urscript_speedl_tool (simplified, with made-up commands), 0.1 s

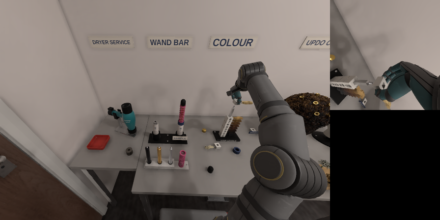R 380 294 503, 41 91 -2, 5 0 100, 25, tips 13 20 104, 18 58 105, 3 58 105. Base. Camera 577, 0 58 82, 100 0 0

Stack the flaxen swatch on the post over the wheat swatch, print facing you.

speedl(in_tool([0.000, -0.005, -0.001, 0.00, 0.00, 0.00]), a=5)
rq_move(221)
set_thumb([0.000, 0.000, 0.000])
set_index([0.000, 0.000, 0.000])
set_middle([0.000, 0.000, 0.000])
set_base([0.000, 0.000, 0.00])
